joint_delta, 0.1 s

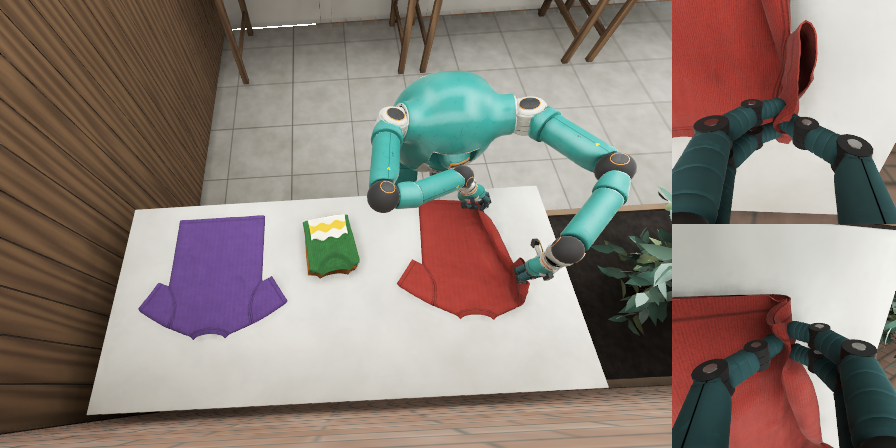R joints 126 45 -89 135 73 -49 36, 312 89 838, 2 51 -86, 0 86 51, 2, tips 0 -9 144, 12 10 146, -12 11 146. L joints 129 56 -93 77 107 -84 -43, 609 150 891, 2 -1 -100, 1 100 -1, 0, tips 0 3 141, 12 -7 144, -12 -7 144. Torso joints 353. Base. Camera 888 -434 1963, -43 -1 -90, 6 100 -4

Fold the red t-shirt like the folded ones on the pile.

R500500500500500500500510t500493502i500503501m500503500 Lt500479487i500519490m500519490 B500500500
